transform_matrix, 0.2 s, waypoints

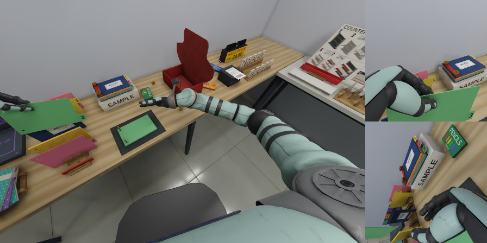R 529 42 149, -20 95 23, 64 30 -71, 24, tips 13 21 105, 18 57 105, 4 57 105. L 498 368 241, 14 -59 -79, -93 -36 10, 0, tips 13 -35 104, 18 -44 105, 4 -45 105. Base. Camera 139 -19 544, 54 -17 -82, -25 -97 4
right matrix: 0.742 0.640 -0.200 0.529 -0.003 0.302 0.953 0.042 0.670 -0.707 0.226 0.149; gripper: 0.024; thumb: 0.013 0.021 0.105; index: 0.018 0.057 0.105; middle: 0.004 0.057 0.105
left matrix: 0.343 -0.928 0.144 0.498 -0.723 -0.358 -0.591 0.368 0.600 0.099 -0.794 0.241; gripper: 0.000; thumb: 0.013 -0.035 0.104; index: 0.018 -0.044 0.105; middle: 0.004 -0.045 0.105
base: 0.000 0.000 0.000

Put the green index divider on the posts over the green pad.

right matrix: 0.742 0.639 -0.200 0.529 -0.003 0.302 0.953 0.042 0.670 -0.707 0.226 0.149; index: 0.018 0.058 0.105
left matrix: 0.434 -0.899 0.050 0.503 -0.682 -0.365 -0.633 0.333 0.588 0.241 -0.772 0.234; thumb: 0.014 -0.046 0.099; index: 0.017 -0.036 0.102; middle: 0.003 -0.042 0.103
